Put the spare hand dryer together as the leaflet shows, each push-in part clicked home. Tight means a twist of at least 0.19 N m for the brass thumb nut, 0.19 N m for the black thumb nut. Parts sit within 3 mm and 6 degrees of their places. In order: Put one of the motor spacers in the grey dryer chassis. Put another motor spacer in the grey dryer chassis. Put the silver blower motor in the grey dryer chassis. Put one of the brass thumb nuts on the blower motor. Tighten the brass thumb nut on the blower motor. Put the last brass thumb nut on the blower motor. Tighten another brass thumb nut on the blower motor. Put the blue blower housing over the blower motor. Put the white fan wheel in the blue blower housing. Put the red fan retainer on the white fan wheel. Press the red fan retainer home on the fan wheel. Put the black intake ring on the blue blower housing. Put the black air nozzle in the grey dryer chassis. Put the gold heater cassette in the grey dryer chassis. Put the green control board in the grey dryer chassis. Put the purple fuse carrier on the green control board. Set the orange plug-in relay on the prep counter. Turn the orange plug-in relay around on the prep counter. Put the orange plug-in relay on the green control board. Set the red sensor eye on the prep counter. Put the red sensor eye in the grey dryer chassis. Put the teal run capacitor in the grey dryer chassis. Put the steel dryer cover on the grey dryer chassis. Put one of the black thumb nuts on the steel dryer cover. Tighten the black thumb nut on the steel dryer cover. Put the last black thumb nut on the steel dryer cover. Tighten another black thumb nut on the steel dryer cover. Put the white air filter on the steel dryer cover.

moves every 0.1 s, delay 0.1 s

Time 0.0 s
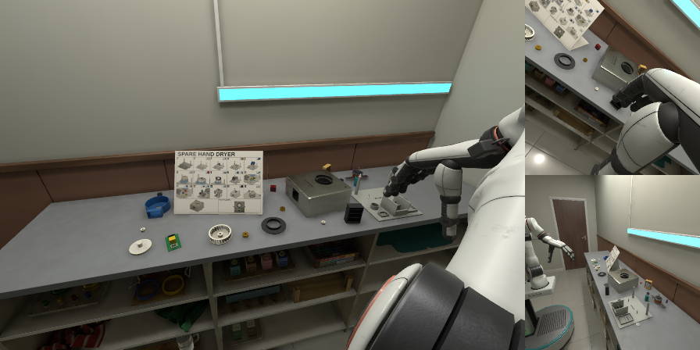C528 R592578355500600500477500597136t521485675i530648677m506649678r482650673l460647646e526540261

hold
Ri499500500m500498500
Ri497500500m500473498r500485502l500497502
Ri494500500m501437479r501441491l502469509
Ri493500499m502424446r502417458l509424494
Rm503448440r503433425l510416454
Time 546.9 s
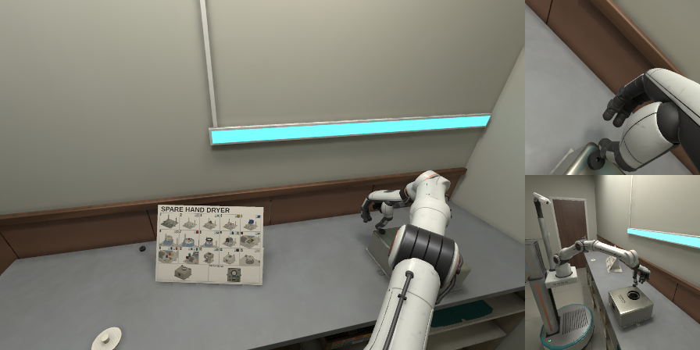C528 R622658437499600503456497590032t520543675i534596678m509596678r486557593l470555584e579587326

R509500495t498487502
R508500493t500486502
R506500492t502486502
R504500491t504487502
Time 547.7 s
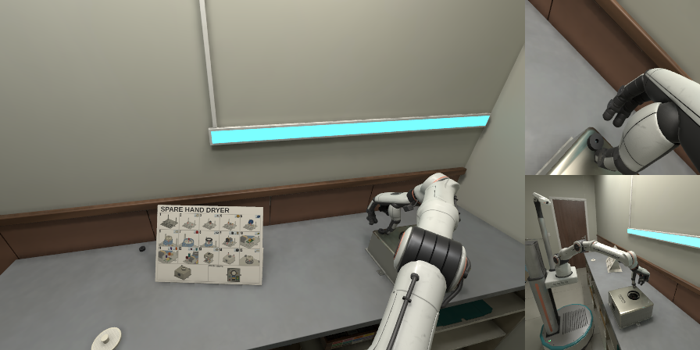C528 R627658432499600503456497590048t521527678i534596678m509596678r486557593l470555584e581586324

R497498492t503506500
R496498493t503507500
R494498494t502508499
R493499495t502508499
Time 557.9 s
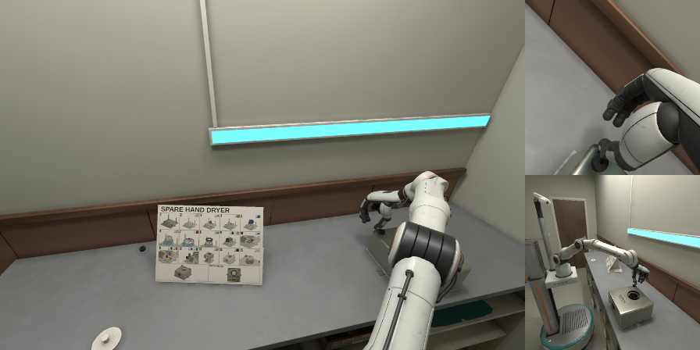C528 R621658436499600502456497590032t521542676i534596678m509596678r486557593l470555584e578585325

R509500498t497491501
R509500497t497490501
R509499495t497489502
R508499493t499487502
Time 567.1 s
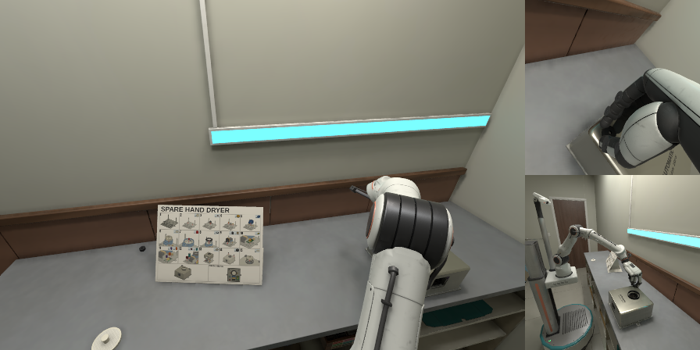C528 R626659426503600503583496555012t521548675i534579678m506584678r486561579l469559573e556560315

R498498498499507500500
hold
hold
R498497498500508500500
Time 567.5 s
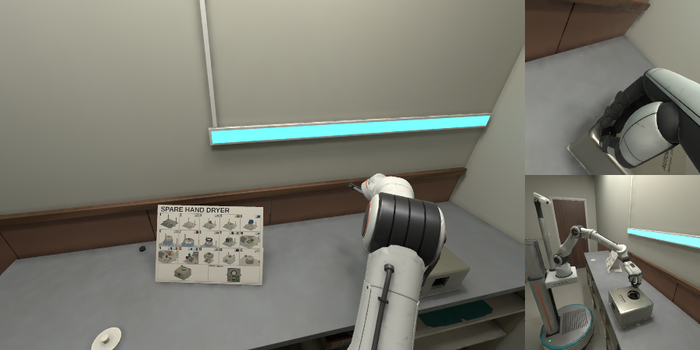C528 R626659426504600502588496547012t520548675i534578678m506584678r486561579l469559573e555561316

R498497498500514500500
R498498498500510500500
hold
hold
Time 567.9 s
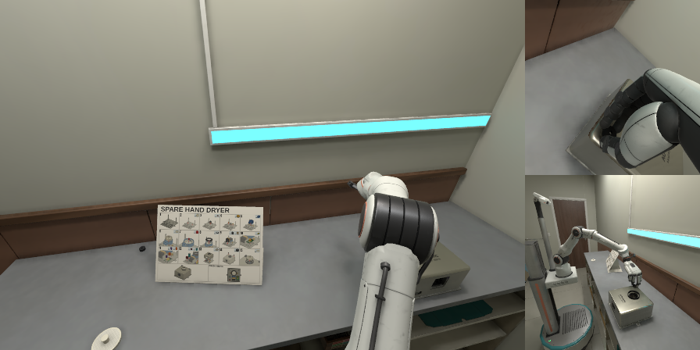C528 R626659426504600502593496536012t520548675i534578677m506585679r486561579l469559573e554563318

Rt505529489i496485493m501480490
Rt501510497i499495498m501493497
Rt496498501i500502501m500499500
Rt497497500i500502500m499500499
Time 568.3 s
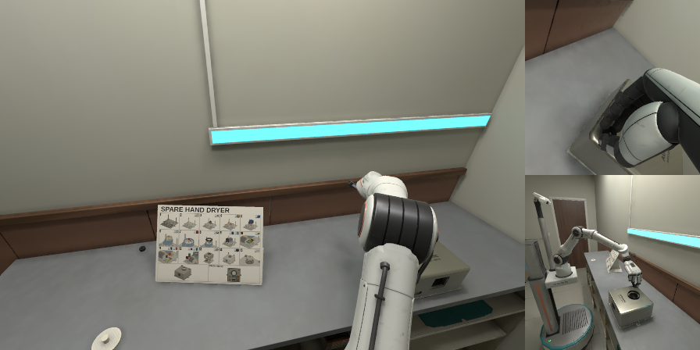C528 R626658427504600502593496535012t523549675i534578677m507587679r486561579l469559573e555563319

R499499497t497497500i500502500m499500499
Rt498497500i500502500m500500499
Rt499494500i500507500m500503499r500499502l500499502
Rt500496501i500511500m502503499l500498505
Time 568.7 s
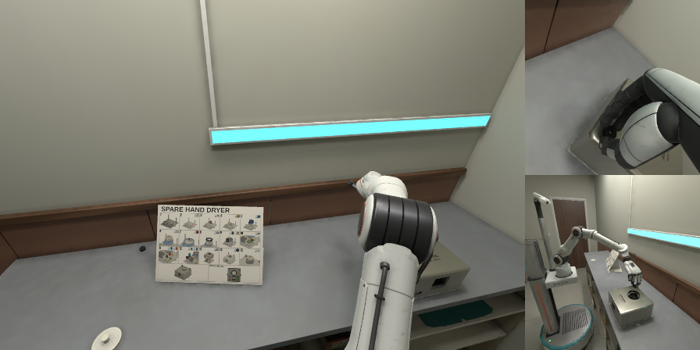C528 R626658426504600502594496535019t520545676i534581678m506589679r486561580l469559573e555563319

Rt501498501i499511500m502502499r500497508
Ri499505501m502500500r500498505l501498507
Ri499500500r500496506l501499506
Ri500498500m501499500r500498505l501499506
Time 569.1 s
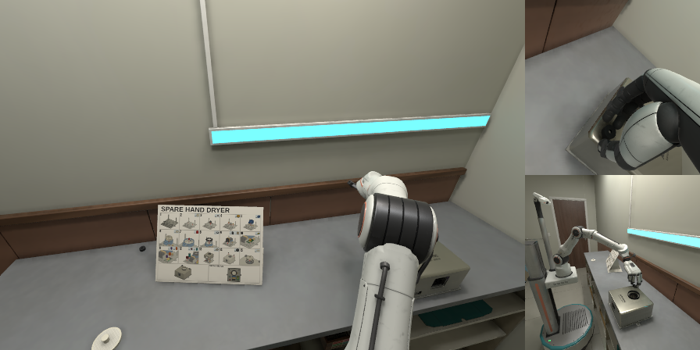C528 R626658426504600502594496535029t521542676i534593678m508592678r486558586l469556579e555563319

Rl501500503
Rr500500503
Rr500501502
R499499498500499500500r500501502
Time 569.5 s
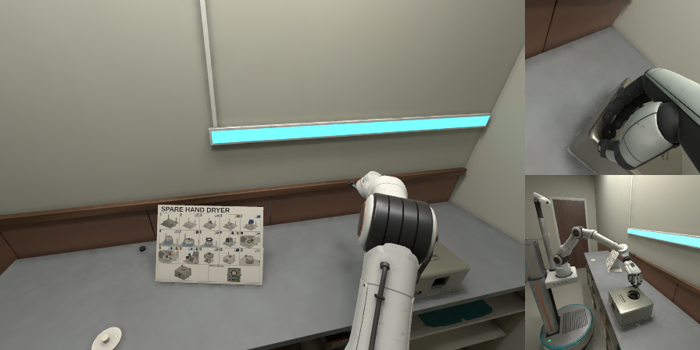C528 R626658426504600502594496535028t521542677i534591678m509591678r486556592l470556584e555563319

R499499498500494500500
R500498498500488500500
R500498499500485501500
R499499499499483501500
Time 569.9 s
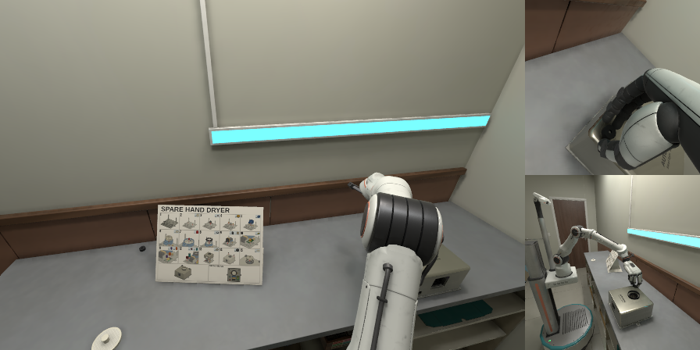C528 R626658426503600501587497549028t521542677i534591678m509591678r486557593l470556584e555561317

R500499498500482500500
R500498498501482501500
R500498498501483501500
R500498498500483501500
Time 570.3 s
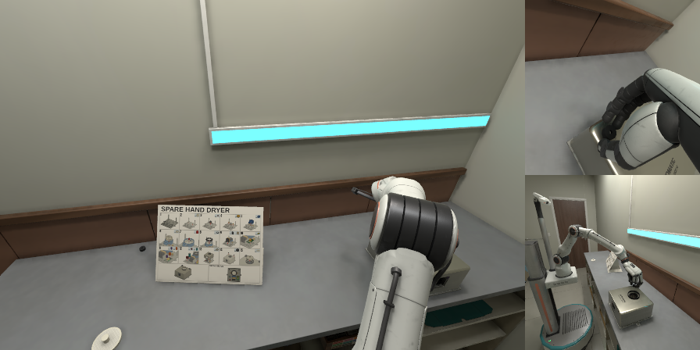C528 R626658426502600501571498571028t521542677i534591678m509591678r486557593l470556584e558559313

R500499498500483501500
R500499499501484501500
R500499499501484500500
R500499498501484500500
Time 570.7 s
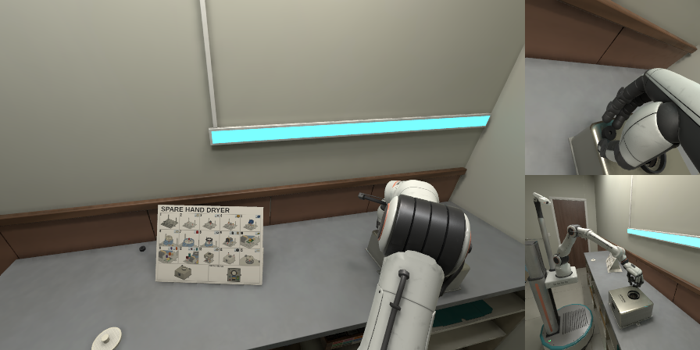C528 R626658426502600501550498586028t521542677i534591678m509591678r486557593l470556584e560560312

R500499498501484501500
R500499498500484502500
R500499499500483501500
R499499499501482501500
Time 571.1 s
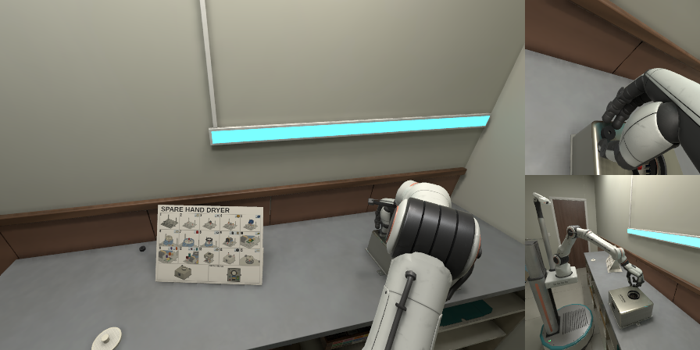C528 R626658426501600501531498595028t521542677i534591678m509591678r486557593l470556584e563561312

R499499499501482501500
R500499499501483501500
R499498499501482501500
R499499499500482501500
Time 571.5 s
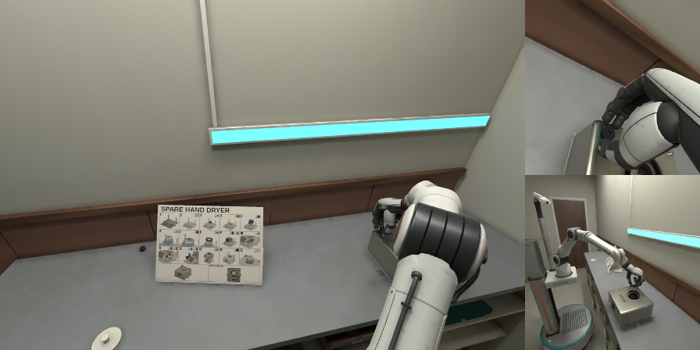C528 R626658426501600503500497600028t521542677i534591678m509591678r486557593l470556584e569565313

R500499498500482501500
R499500498500482502500
R499499499500483501500
R499499499500483501500
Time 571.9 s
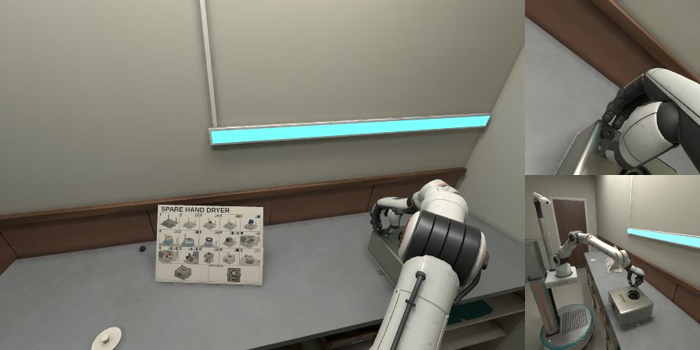C528 R626658426500600503476497597028t521542677i534591678m509591678r486557593l470556584e574571316

R499499499501485501500
R500500499500488501500
R499499499500494501500t500501500
hold
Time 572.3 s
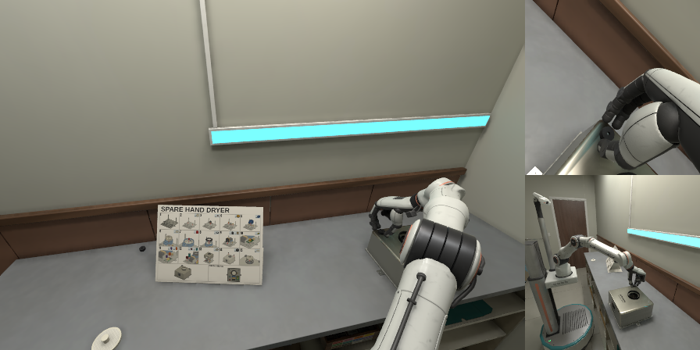C528 R626658426499600503456497590028t521541677i534591678m509591678r486557593l470556584e579579319

hold
Rt501502500
R500499498
hold
R500500497
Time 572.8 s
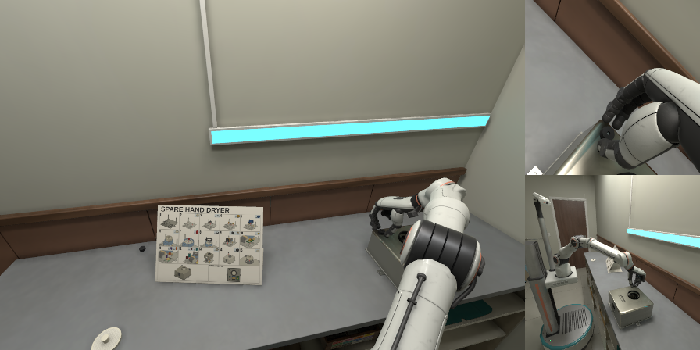C528 R626658426498600503456496590027t521543677i534591678m509591678r486557593l470556584e579579319

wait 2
Rt500499500
hold
Rt500503500i500497500m500496500
Rt500505500i500495500m500494500
Rt500505500i500495500m500494500
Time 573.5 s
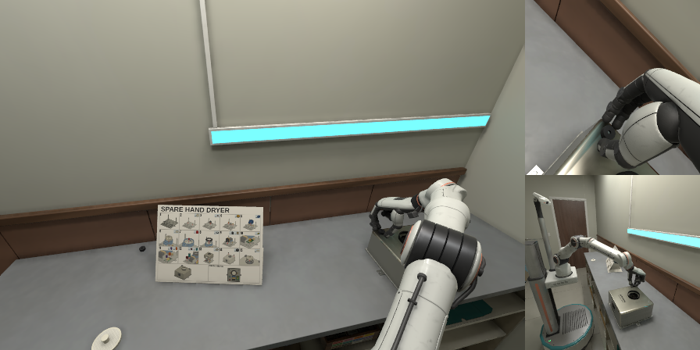C528 R626659426498600503457496590026t522543677i534590678m509590678r486557593l470556584e579579319

Rt499500500i500495500m500494500
Ri500495500m500499499
Rt500500499i500495500
Rt500503499i500499500m500497499
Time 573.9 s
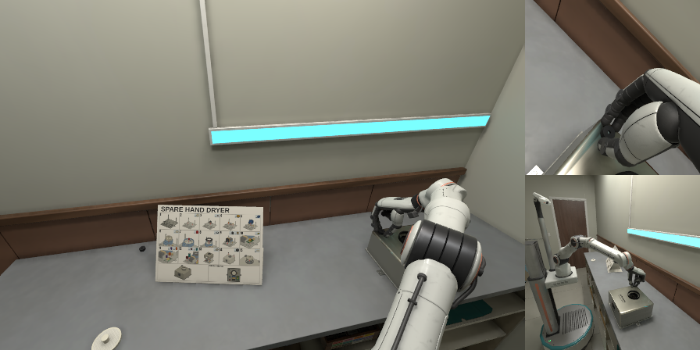C528 R626659426498600503457496590019t521544677i534583678m509585679r486557593l470556584e579579319

Rt501519495i499493497m499490496r500501498l500500499
Rt503531490i497487495m499484494r500500496l501500496
Rt503533488i497486494m499483492r500500496l501501496
Ri497485494r500500496l501501496
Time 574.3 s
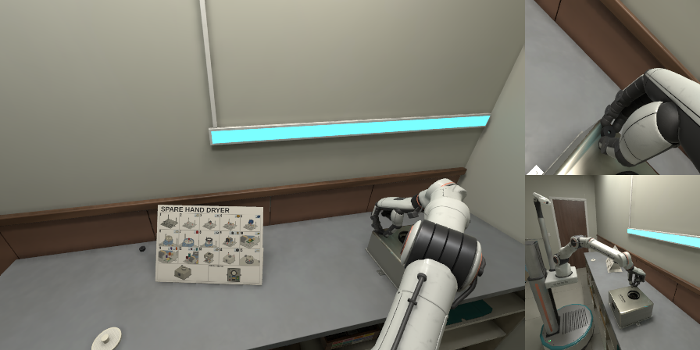C528 R626659426498600503456496590015t521547676i534582678m509584678r486557590l470556581e579579319

Rt504536486i497483493m499481491r500500496l501501497
Rt505540483i496481492m498479490r500501496l501501497
Rt505542482i496480492m498478489r500501496l500501497
Rt505543481r500501496l500501497
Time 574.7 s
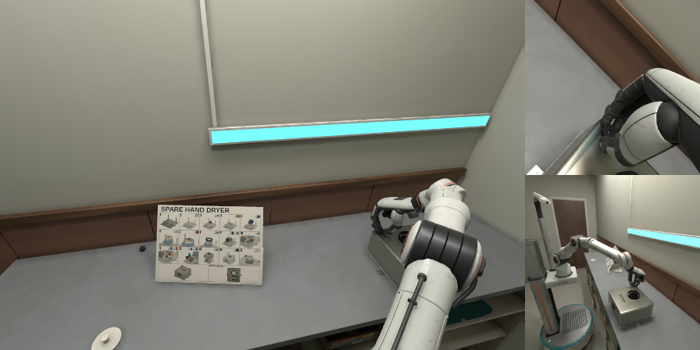C528 R626659426498600503456496590014t521547676i534582678m508584678r486557585l470557577e579579319

R499498499500501500500r499501496l500501497
R499498499500506500500
R499498499500512500500r499502498l500501498
R499498499500516500500
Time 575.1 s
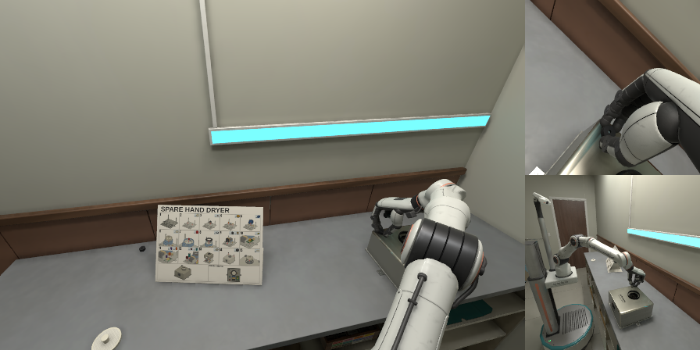C528 R626659425498600503465496594014t520547676i535581677m509584678r486559581l469559574e577575318

R499498499500517499500
R499498499500515499500t509542482m499477489r500502499l500500499
R499498499500511499500
R499498499500506499500
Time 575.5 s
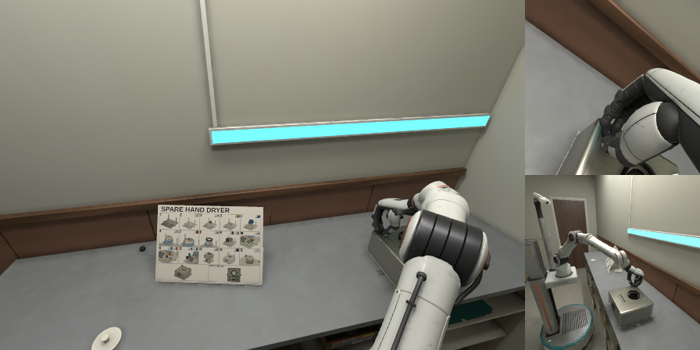C528 R626659425499600503484497599013t518548676i535580677m509585678r486561580l469559572e574570315

hold
hold
Rt511542482m498476488
hold
R499498499500504500500
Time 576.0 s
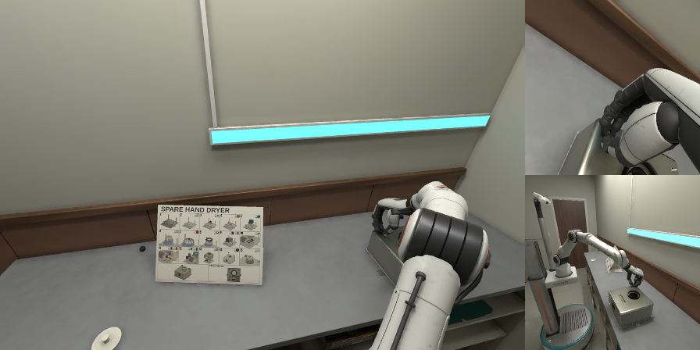C528 R626659426500600503487497599013t519548676i535580677m510585679r486561580l469559572e572568314

R499498499500510500500
R499498499500514500500
R499498499500516500500t512543481i494482492
R499498499500516499500
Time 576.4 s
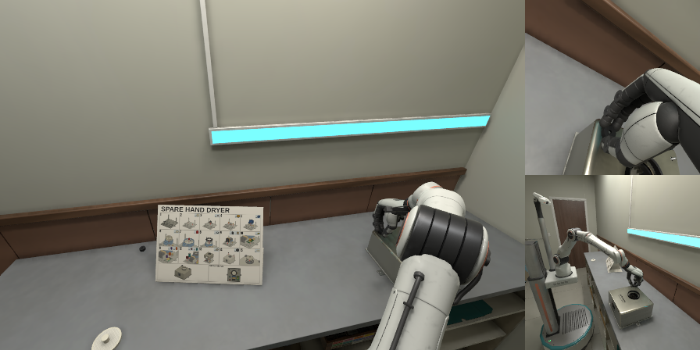C528 R626659426500600503503497600013t517548676i535578677m511585679r486561580l469559572e570566313

R500497498500514499500t515542482m497474487
R501497498500510499500
Rt517542481m496472486
hold
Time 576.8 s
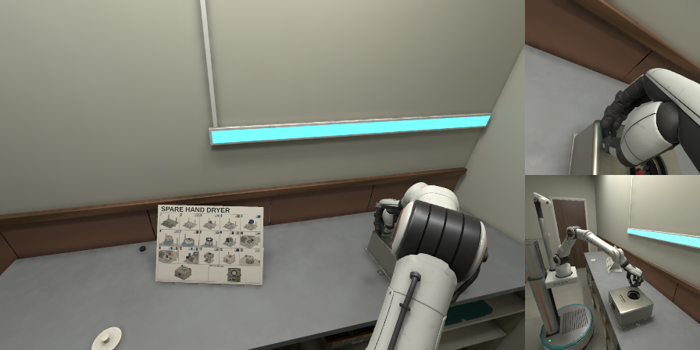C528 R626659426501600503520497598013t515548676i534578677m513587679r486561580l469559572e566562311

R501498498t519543481
hold
R499498498500503500500
R499498498500508500500
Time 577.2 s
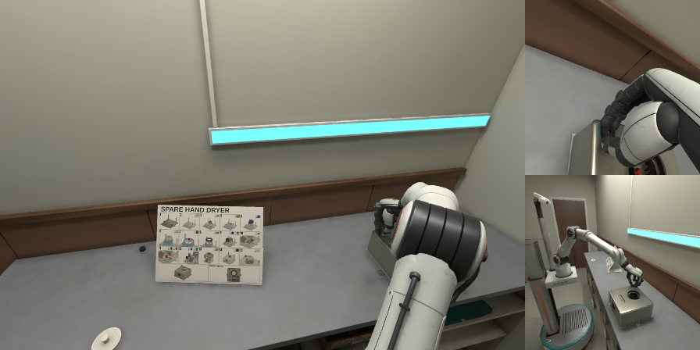C528 R626659426501600503522496598015t518547676i534581677m514586679r486561580l469559572e565562311

R499498498500511500500
R499498497500510500500t519544481m493472486
R499498497500508500500
Rt520544480m491471484
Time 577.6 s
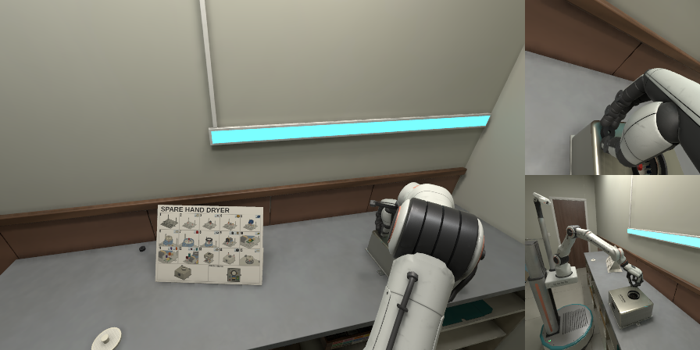C528 R626659426501600504535496594015t517547676i534581677m516586679r486561580l469559572e563560311

hold
hold
R498498498499505500500
R498498498500509500500t521544480m491470484
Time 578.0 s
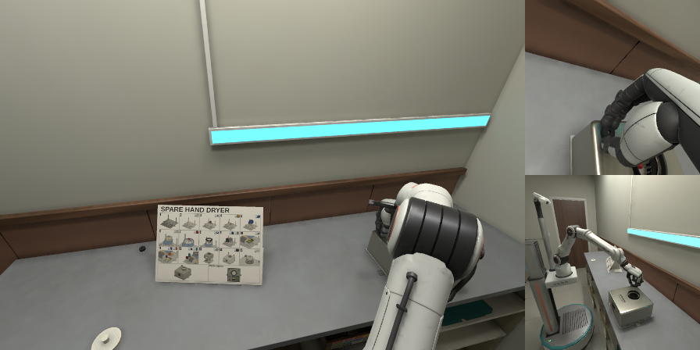C528 R626659426501600504536496593015t518547676i534581677m516586679r486561580l469559572e563560311

R498498498500507500500
Rt522544480
hold
hold
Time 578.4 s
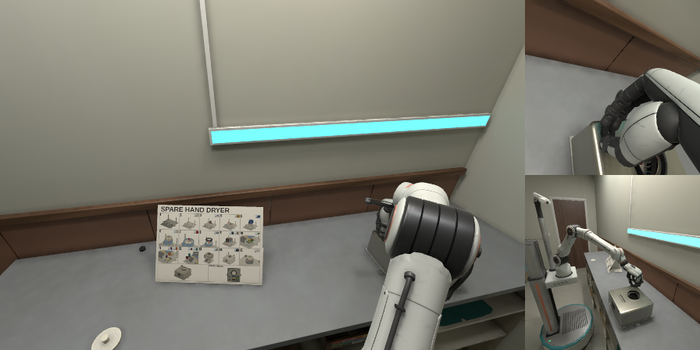C528 R626659426501600503542496591015t520547676i534581678m513585679r486561580l469559572e562560311

Rt511524492i498490496m496484493
Rt484484505i501502501m501501500
Rt483476508i501503501m501505501
Rt483477507i501503501m501504501
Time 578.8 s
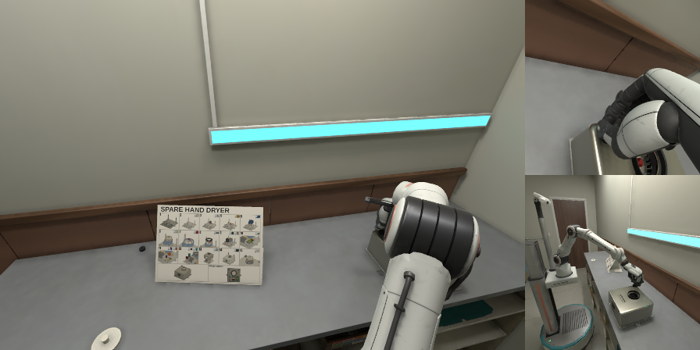C528 R626657426501600504543496590003t534559673i533581678m513586679r486561580l469559572e562559311

Rt487484504i500503500m500502500
Rt492492501i500503500m500502500
Rt496493500i500507500m499505499r500497504l501498504
Rt499497500i500508500m497504499r500496505
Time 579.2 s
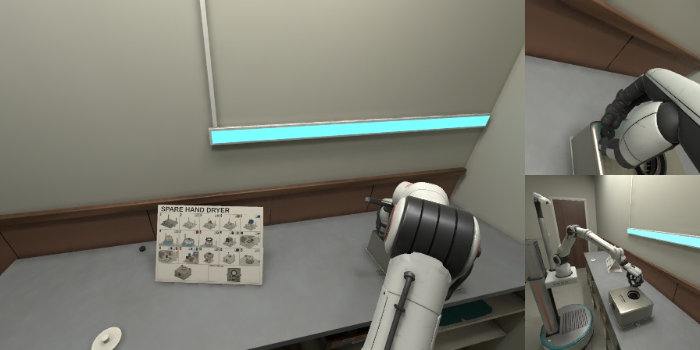C528 R626658426501600503543496590023t520543677i534585678m513590679r486561580l469559572e562560311

Rt501499500i500505500m496501499r500497509l501497508
Rt502502500i500501500r500499507l500499505
Rr500500506l500500504
Rm500499500r500500503l501500502
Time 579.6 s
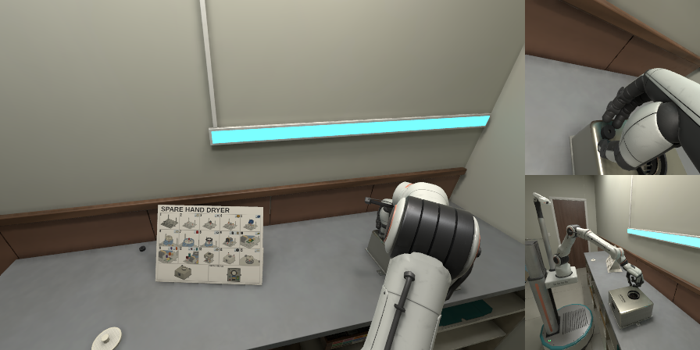C528 R626659426501600503543497590028t521542676i534591678m509592678r486557590l469556581e562560311

Rm500499500r500500503l501500502
Rl501500502
Rr500500502l500500502
R499496499
R499491498l501499501
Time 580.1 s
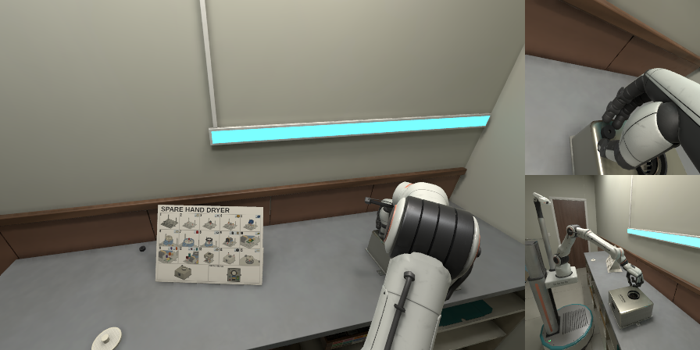C528 R626659426501600503543497590027t521542676i534591678m509591678r486557594l469556584e562560311

R499487498
R500486499
R500489499
R499494499
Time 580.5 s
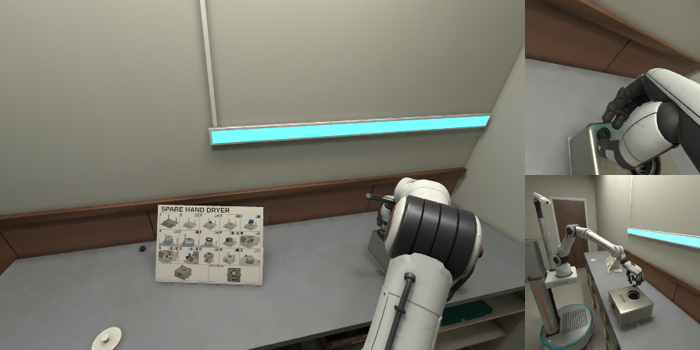C528 R626654426501600503543497590027t521542677i534591678m509591678r486557594l470555584e561559310

hold
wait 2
Rt500498501i500503501m499499499
Rt500486503i499517504m498489492
Rt499467503i496537503m498474467
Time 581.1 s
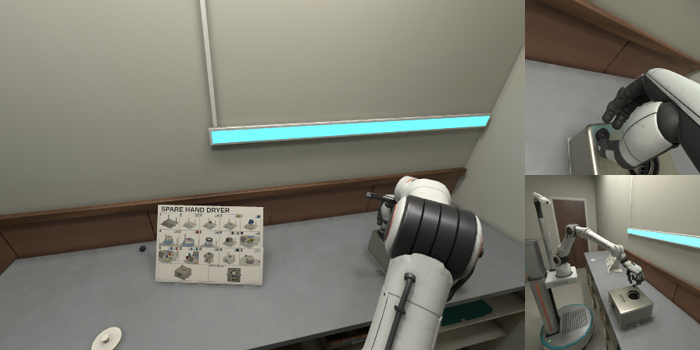C528 R626653426501600503543497590033t521538678i533597680m508587675r486557594l470555584e561558310

Rt500454499i492545498m500473445
Rt501458496i493537495m501487444
Ri492520495m502497469
Rm501499489
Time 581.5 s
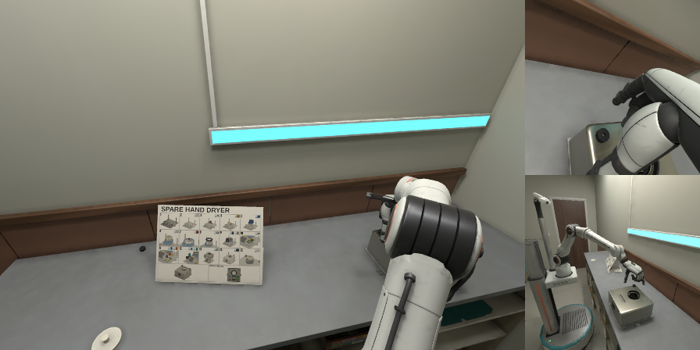C528 R626653426501600503543497590092t521490677i526645678m508561613r486557594l470555584e561558310

Rm500501495
hold
hold
hold
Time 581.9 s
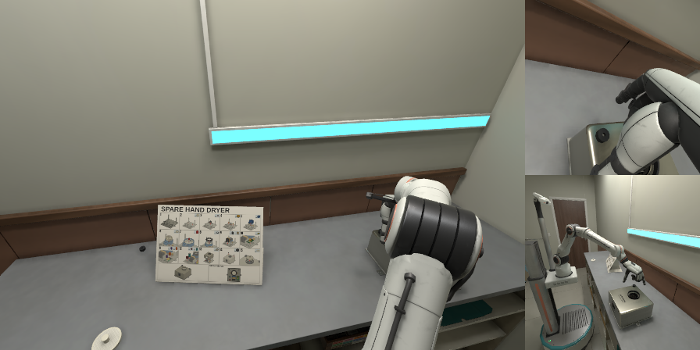C528 R626653426501600503543497590099t522484675i521648676m509562606r486557594l470555584e561558310

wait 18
R499487499t499505501i500488502
R499473499t499511502i500483502
R499458499t500513501i500485501
R498451499t500512500i500489500
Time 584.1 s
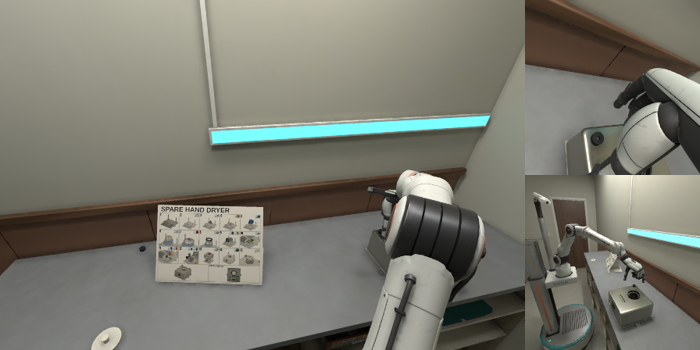C528 R626646426501600503543497590083t521493677i521633678m509562606r486557594l470555584e560557308

R494447499500499500500t500510500i500489500
R488447498501498499500t500511500i500489500
R479451498501496499500t500511500i500489500
R469456498502494499500t500510499i500489493
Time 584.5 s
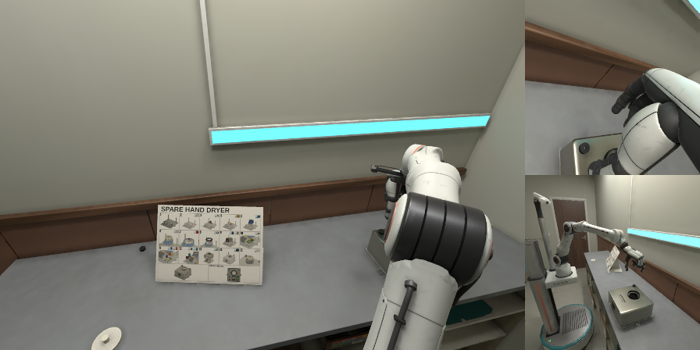C528 R623624425502600505541495591062t521508677i521619678m509562606r486557594l470555584e557554304

R460467498503493499500t500510499i500489486
R452476497504492499500t500509497i502488480
R448486497504491498500t500510491i502490486
R446494497504490498500t501511483i502491493
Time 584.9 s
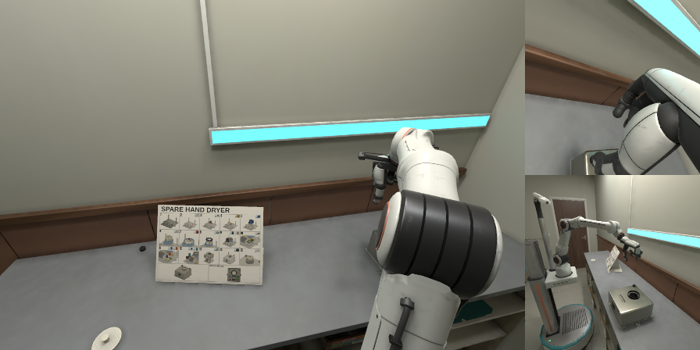C528 R601610425505599511529488595037t522523673i523600658m509562606r486557594l470555584e546546294

R446498497504490498500i501497499
R446499497504490498500t501506488i500497500
R446500497504490498500
R446500497504490498500t501503497
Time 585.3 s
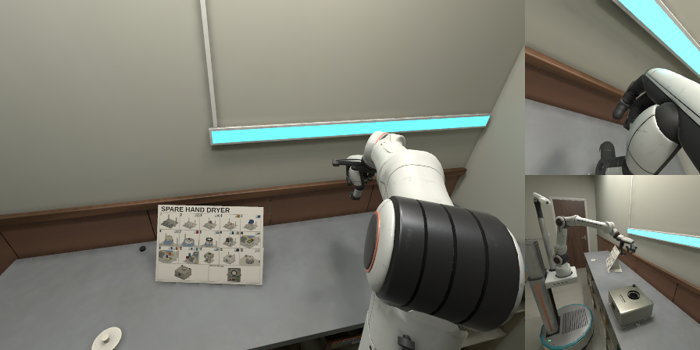C528 R578609425507598518513481597025t523533655i524596657m509562605r486557594l470555584e538542284

R446500497504490498500t500502499
R446500498504491498500t500502500
R446500498504491498500t500503499i500498499
R446500497504490497500t501507499i501494498m500500497r500500497l500501498
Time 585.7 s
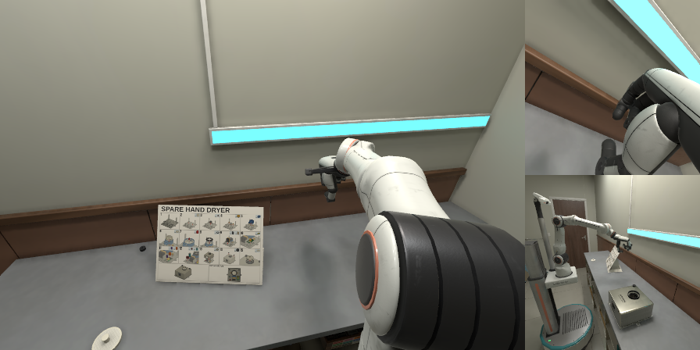C528 R557610425509597525500475597022t523535655i524595657m509562605r486557594l470555584e534540278

R446500497504490497500t500502500i500498499m500499500r500500499l500500501
R446500498504490497500t501501501i500502501m500500501r500500501l500500501
R447500498504490497500r500500501
R446500497503491497500
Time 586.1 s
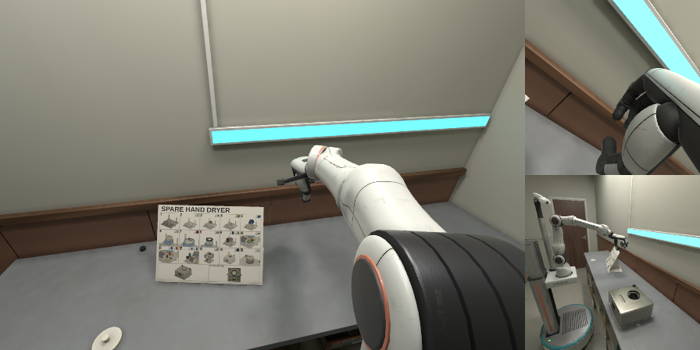C528 R533610424511594532484470594018t524538655i524594656m509562605r486557594l470555585e531540272

R445499497503491496500
R445500498504490496500
R446500498504490496500
R446500498503491496500
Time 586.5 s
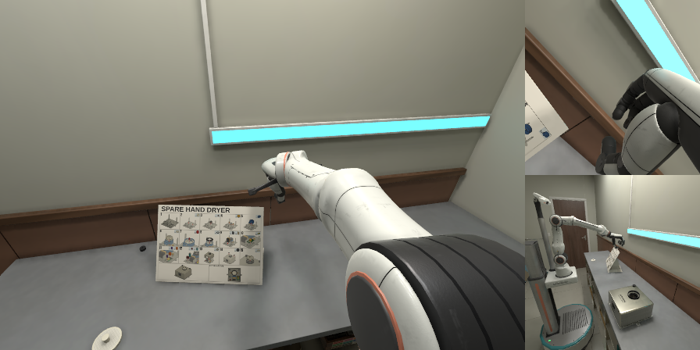C528 R510610424513591538469467589018t524539655i524595657m509562605r486557594l470555585e530540271

R445500497503491496500
R446501497504491496500
R445501497504490495500
R449501497503491496500
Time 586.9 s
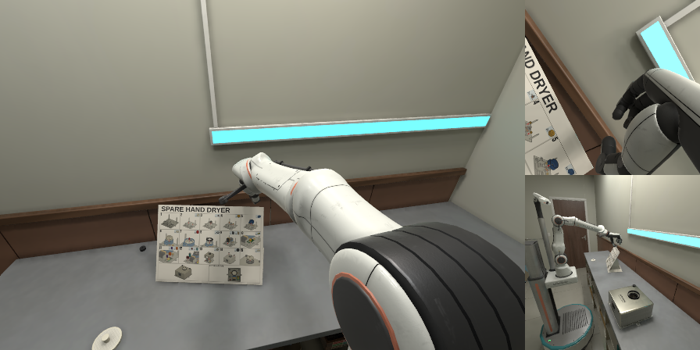C528 R483610424515588546452466581018t524539655i524595657m509562605r486557594l470555585e527540274

R470500498502495498500
R491500499
hold
hold
